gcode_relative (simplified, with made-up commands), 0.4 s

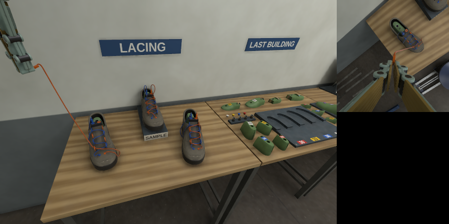R 838 446 437, 10 4 -99, -71 -70 -10, 5. Camera 305 176 585, 79 -25 -56, -28 -96 3

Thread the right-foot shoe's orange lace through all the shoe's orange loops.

G91 G1 X6.2 Y9.6 Z75.5 A-0.8 B-0.3 C10.1 S0.0
